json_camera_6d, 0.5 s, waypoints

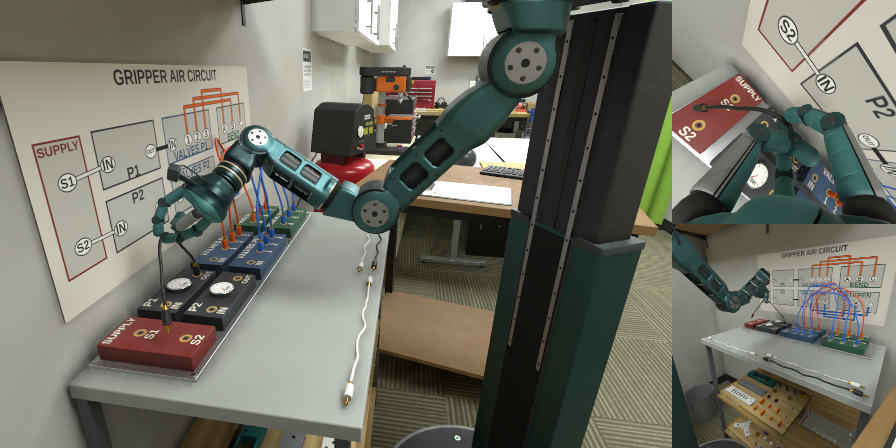R -323 21 743, -78 62 12, -21 -43 88, 16, tips 0 29 107, 8 5 149, -9 5 150. Base. Camera 1350, 0 -93 -36
{"arm": {"position": [-0.323, 0.021, 0.743], "rotation": [-0.593, -0.661, -0.461, -0.206, -0.429, 0.880], "gripper": 0.016, "thumb": [0.000, 0.029, 0.107], "index": [0.008, 0.005, 0.149], "middle": [-0.009, 0.005, 0.150]}, "base": [0.000, 0.000, 0.000]}

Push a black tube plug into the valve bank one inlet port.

{"arm": {"position": [-0.260, 0.048, 0.723], "rotation": [-0.534, -0.529, -0.660, -0.378, -0.548, 0.746], "gripper": 0.011, "thumb": [0.000, 0.029, 0.105], "index": [-0.004, -0.003, 0.141], "middle": [0.004, -0.003, 0.141]}, "base": [0.000, 0.000, 0.001]}
